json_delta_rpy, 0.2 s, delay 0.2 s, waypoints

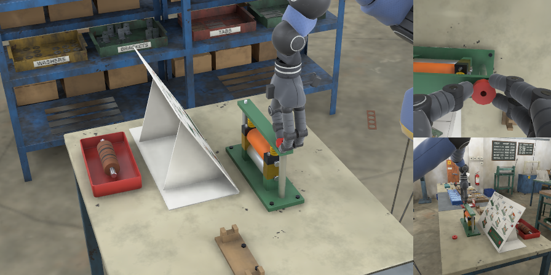R 657 -60 186, 0 0 -100, 18 98 0, 23, tips 0 -23 176, 15 18 177, -15 25 178. Base. Camera 1438 1013 1034, -39 -75 -54, -87 49 -3

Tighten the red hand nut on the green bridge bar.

{"arm": {"position": {"x": 2.9, "y": 0.9, "z": 1.3}, "rotation": {"roll": -0.1, "pitch": -0.1, "yaw": 0.5}, "grip": 0.23, "thumb": {"thumb_x": 0.0, "thumb_y": -7.6, "thumb_z": 0.8}, "index": {"index_x": 0.0, "index_y": 9.2, "index_z": 0.7}, "middle": {"middle_x": 0.0, "middle_y": 6.7, "middle_z": 0.2}}, "base": {"forward": 0.2, "left": 0.0, "turn_left": 0.0}}
